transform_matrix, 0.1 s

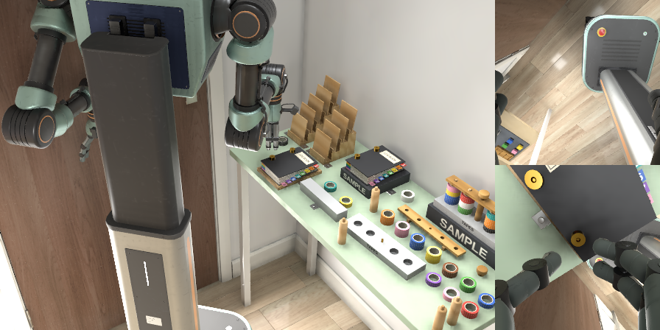R 389 -217 108, -5 -1 -100, -97 -24 6, 28, tips 0 -23 145, 12 22 147, -12 22 147. L 140 243 138, -1 1 -100, -2 -100 -1, 126, tips 0 75 145, 12 -74 147, -12 -74 147. Base. Camera -1226 -571 1206, 78 21 -58, 25 -97 -2
right matrix: 0.240 -0.969 -0.053 0.389 -0.971 -0.240 -0.014 -0.217 0.000 0.055 -0.998 0.108; gripper: 0.028; thumb: 0.000 -0.023 0.145; index: 0.012 0.022 0.147; middle: -0.012 0.022 0.147
left matrix: 1.000 -0.021 -0.007 0.140 -0.021 -1.000 0.010 0.243 -0.007 -0.009 -1.000 0.138; gripper: 0.126; thumb: 0.000 0.075 0.145; index: 0.012 -0.074 0.147; middle: -0.012 -0.074 0.147
base: 0.000 0.000 0.000

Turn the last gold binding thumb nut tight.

right matrix: 0.240 -0.969 -0.057 0.389 -0.971 -0.240 -0.014 -0.217 -0.001 0.059 -0.998 0.143; index: 0.012 0.023 0.147; middle: -0.012 0.022 0.146
left matrix: 1.000 -0.021 -0.007 0.139 -0.021 -1.000 0.009 0.243 -0.007 -0.009 -1.000 0.138
